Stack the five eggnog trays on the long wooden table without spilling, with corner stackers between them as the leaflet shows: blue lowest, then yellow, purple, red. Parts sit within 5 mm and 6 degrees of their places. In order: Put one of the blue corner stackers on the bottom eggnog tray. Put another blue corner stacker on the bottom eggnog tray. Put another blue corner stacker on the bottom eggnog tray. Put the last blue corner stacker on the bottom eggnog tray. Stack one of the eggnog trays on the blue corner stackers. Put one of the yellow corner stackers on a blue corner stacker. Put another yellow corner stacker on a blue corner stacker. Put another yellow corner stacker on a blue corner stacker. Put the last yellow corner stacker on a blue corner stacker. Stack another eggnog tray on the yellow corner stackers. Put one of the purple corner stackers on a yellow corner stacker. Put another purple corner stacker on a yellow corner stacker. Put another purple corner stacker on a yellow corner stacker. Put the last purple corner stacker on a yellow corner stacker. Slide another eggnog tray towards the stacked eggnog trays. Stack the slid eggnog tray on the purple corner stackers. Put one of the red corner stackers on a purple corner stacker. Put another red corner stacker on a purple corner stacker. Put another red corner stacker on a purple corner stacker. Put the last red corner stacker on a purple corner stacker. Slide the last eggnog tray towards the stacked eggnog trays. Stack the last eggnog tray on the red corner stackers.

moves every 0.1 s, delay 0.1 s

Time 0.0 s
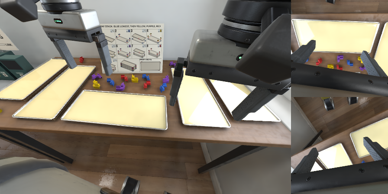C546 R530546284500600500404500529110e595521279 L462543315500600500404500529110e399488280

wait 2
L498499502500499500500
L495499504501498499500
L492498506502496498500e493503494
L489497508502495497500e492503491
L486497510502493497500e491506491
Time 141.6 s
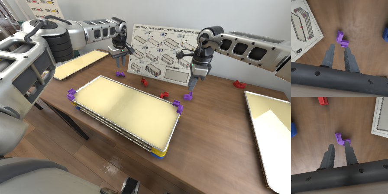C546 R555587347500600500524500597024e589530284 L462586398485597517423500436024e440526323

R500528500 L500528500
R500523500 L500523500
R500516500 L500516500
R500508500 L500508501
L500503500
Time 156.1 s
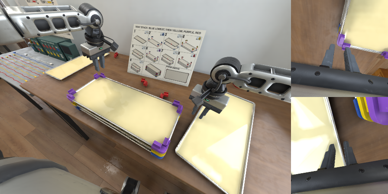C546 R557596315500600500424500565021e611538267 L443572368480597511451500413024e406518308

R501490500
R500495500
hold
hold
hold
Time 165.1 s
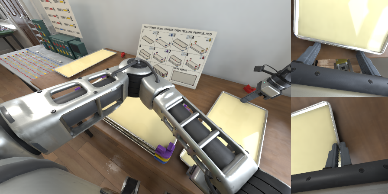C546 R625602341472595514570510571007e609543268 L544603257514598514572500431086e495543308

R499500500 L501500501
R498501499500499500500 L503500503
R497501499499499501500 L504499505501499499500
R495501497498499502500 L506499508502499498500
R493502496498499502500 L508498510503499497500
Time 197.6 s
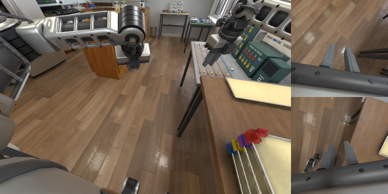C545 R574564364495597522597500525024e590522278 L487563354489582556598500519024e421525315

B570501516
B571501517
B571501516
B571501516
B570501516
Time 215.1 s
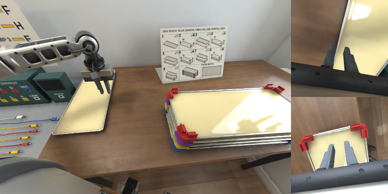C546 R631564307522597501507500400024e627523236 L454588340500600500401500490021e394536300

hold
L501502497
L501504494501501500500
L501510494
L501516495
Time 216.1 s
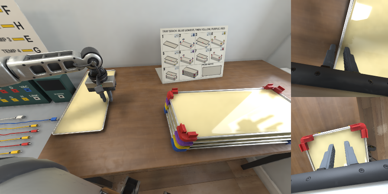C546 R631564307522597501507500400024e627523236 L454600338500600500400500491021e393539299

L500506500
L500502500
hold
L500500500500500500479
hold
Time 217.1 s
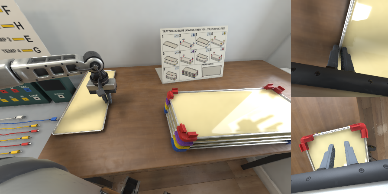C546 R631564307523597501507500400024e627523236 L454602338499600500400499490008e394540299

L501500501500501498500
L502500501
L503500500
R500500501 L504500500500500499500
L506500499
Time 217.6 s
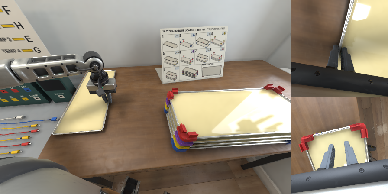C546 R631564307523597501507500400024e627523236 L454602338499600500400499490008e394540299

L507500498
L509500498500500498500
L511500497500499498500
L512500496
L514500495500498498500
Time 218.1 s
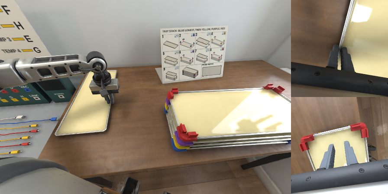C546 R631564308523597501507500400024e627523236 L457602337499600500401499490008e395540301

L516500495e507497507
L518500494500498499500e508499508
R500500500 L520500493500498499500e510501509
L521500493500498498500
L522500493500497498500
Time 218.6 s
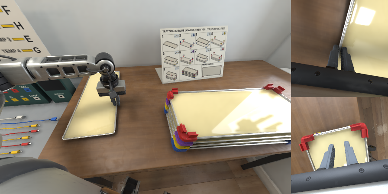C546 R631564308523597501507500400024e627523236 L466602334499600500401499486008e400540305

L524500492500497499500
L525500491500497499500
L526500491500497498500
L526500491500497498500
L525500492499497499500
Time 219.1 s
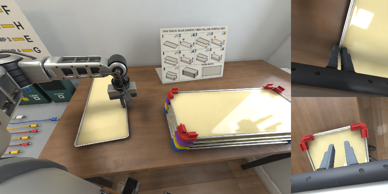C546 R631564308523597501507500400024e627523236 L480602330499600501402499480008e410542312

L524500492499497499500
L524500492500497499500
L522500492500497498500
L520500493500497498500
L518500494500497499500
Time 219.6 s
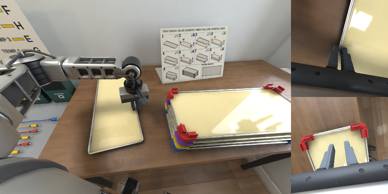C546 R631564308523597501507500400024e627523236 L490602326499600500403499475008e418543317

L516500495
L515500495500498499500
L513500496
L511500497500498498500
L508500497
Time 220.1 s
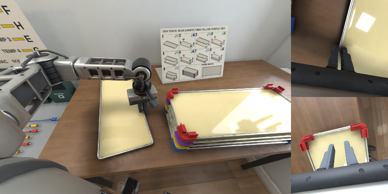C546 R631564308523597501507500400024e627523236 L498602324499600500404499472008e426544319

L507500497
L506500498500499499500
L505500499
L504500499
hold
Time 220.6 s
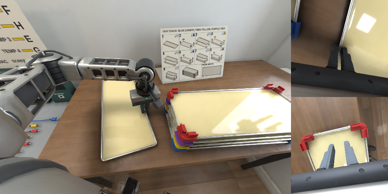C546 R631564308523597501507500400024e627523236 L500602323499600500404499471008e429545320

hold
L502500500500499498515
L502500500500499498513
hold
hold
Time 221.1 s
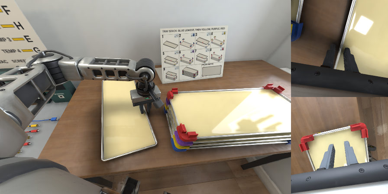C546 R631564308522597501507500400024e627523236 L501602323500600500404500470021e429545320

L500500500500500500500
L500499500
L500496500
L500491500
L500487500
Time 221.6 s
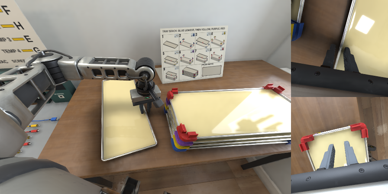C546 R631564308523597501507500400024e627523236 L501601323500600500404500470021e429545320

L500484500
L500483500
L500486500
L500491500
L500496500
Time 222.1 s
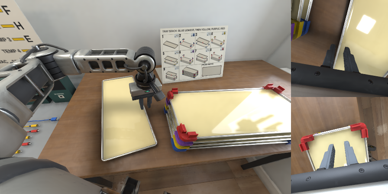C546 R631564308523597501507500400024e627523236 L501593323500600500404500470021e429541321

L500498500
hold
hold
R496500499501498500540 L498497503500498500500
R490500498501496501540 L495494508500495500500
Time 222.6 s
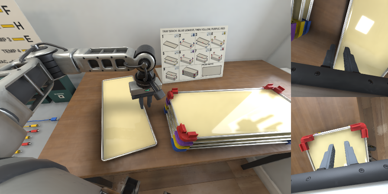C546 R631564308522597501507500400024e627523236 L501592323500600500405500470021e429540321

R476500495500491501540 L488490518500488500500
R462500492499486502522 L480489529500481500500
R450500489499482502500 L474492538500475500500
R443500488499480502500e500497499 L472497543500471500500
R441500488499479503500e498494504 L471499545500470500500
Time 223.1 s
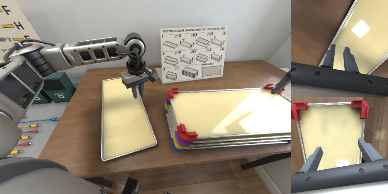C546 R611564303519598506531500405086e627523234 L491588338500600500420500440021e422538319

R441500488498478503500 L470500546500470500500
R440501487498478503500 L470500546501470500500
R439501487498479503500 L470500545501470500500
R440500487498479503500 L470500545501471500500
R440500487497478503500e487490529 L471500546500471500500
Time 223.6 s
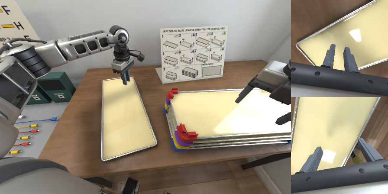C546 R579564296512599510567500425086e625520240 L474588363500600500466500406021e418538317

R440501487497478503500e482488533 L471500546500470500500
R440500487497478502500e478488537 L471500545501471501500
R439500486497478502500e474489539 L475499541501474501500
R440500486497478502500 L479499534501478500500
R440500487497479502500 L487500522501486500500
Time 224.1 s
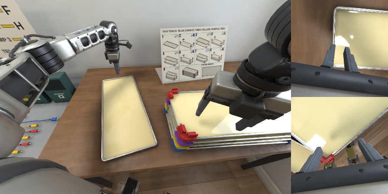C546 R546564288505600508591499459086e614514259 L459587386500600499519499402021e427536320

R439501487497479502500 L494500511501493501500
R439504486497478502500 L498500504
R440511486497478501500
R440525486497478501500 L500500501
R442539486497479501500
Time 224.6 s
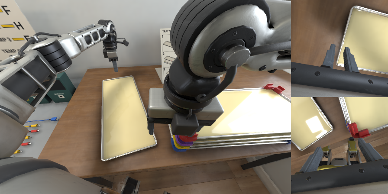C546 R514568280501600504600499499086e588511280 L456587390500600500528500404021e433536322

R448546488498481501500
R456544490498484501500
R470531493499489501500
R484518497500494501500
R493508499
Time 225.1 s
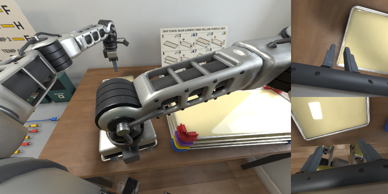C546 R491588274500600500596500528086e562522291 L456587391500600500528500404021e433536322

R498502500500500500500
hold
hold
R500501501506500502500 L501501498498499497500
R500504502512500504500 L502504495496499493500
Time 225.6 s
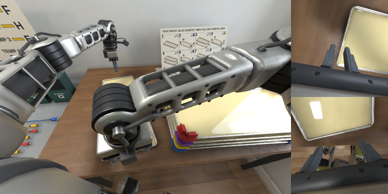C546 R490589275500600501596500528086e560523291 L456587390500600500528500404021e433536322

R500509502513500504500 L502510493494499491500
R500514502510500503500 L501515493494499491500
R500519501505500502500 L502520496496500494500
R500522500 L501522499
R500520500 L501521499
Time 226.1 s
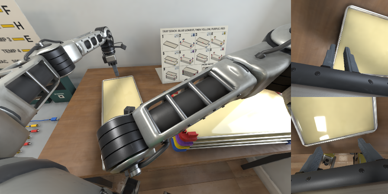C546 R490596275494598518596500528086e558522291 L457595388514599491529488405021e433539322

R500517500 L500518500
R500511500 L499512500
R500505500e498499500 L500506500
R499502502
R499500503
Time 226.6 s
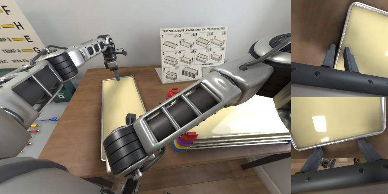C546 R490603275494598518596500529086e557526291 L457602388514599491529488405021e434543322

hold
R500500501
L500500500500500500479
hold
hold
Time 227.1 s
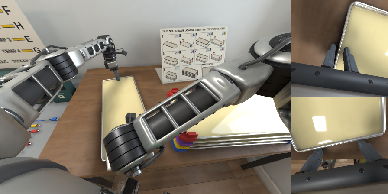C546 R490603276494598518596500529086e557526291 L457602388514599491529488405007e434543322

hold
hold
R499499502501500500500 L501500499500500500500
R499499504 L501500498499500500500
R499498507502501500500 L503500497
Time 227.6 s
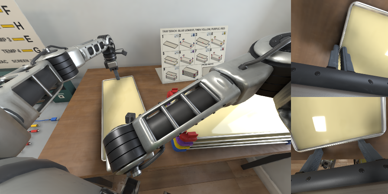C546 R490603276494598518596500529085e557525291 L457602387514599491529487405007e434543322

R498498510503501501500 L504500495498501499500
R498497512504501501500 L505501493497501499500
R497497515505501501500 L506501491496501499500
R497496517 L507501490
R496496518505502502500 L507501490495502499500
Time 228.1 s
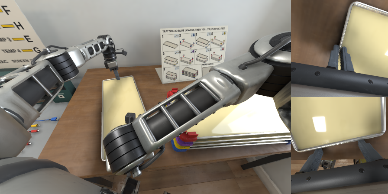C546 R490603276494598519596500529086e556525291 L457602387514599491529487405007e435543322

L508501489
hold
hold
hold
hold
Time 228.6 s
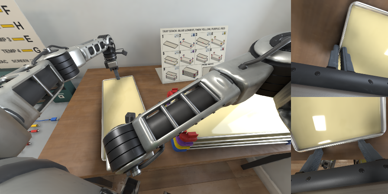C546 R490603276494598518596500529086e557525291 L457602388513599491529487405007e435543322

R496495517506501502500 L507499488
R496494517 L508498489
R496492517 L508496489496502498500
R496491517 L508496489
R496492517 L507496489
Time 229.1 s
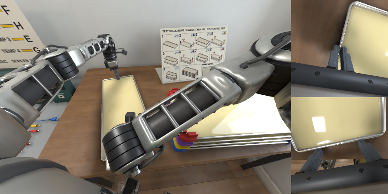C546 R490602276494598518596500529086e557525291 L457601388513599491528488405007e434543322

R496493517 L508496489
hold
hold
hold
R497494517 L507498488
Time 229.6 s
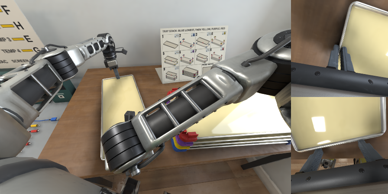C546 R490601276495598518596500529086e557524291 L457601388513599491528488405007e434542322

R497493517 L507497488
R497491517 L508494488
R496488517 L508491489
R496484517 L508487489
R497480517 L508483488
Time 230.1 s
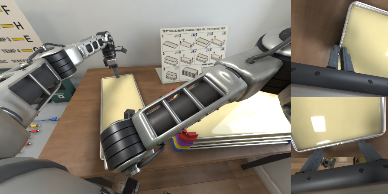C546 R490598276495598518596500529086e557523291 L457597387514599491528488405007e433541322

R497477516 L508480488
R497476516 L507478488
R497475516 L507477489
R497475516 L508478489
R498475516 L508477489
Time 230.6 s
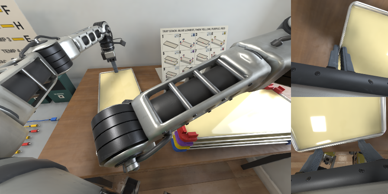C546 R490588276495598519596500529086e559518290 L457588387514599491529488405007e433537322

R498475516 L508477488
R500474515 L508477488496501498500
R501474515505501503500 L508477488
R503474516505501503500 L509476488495501498500
R504475515505501503500 L510476488496501498500
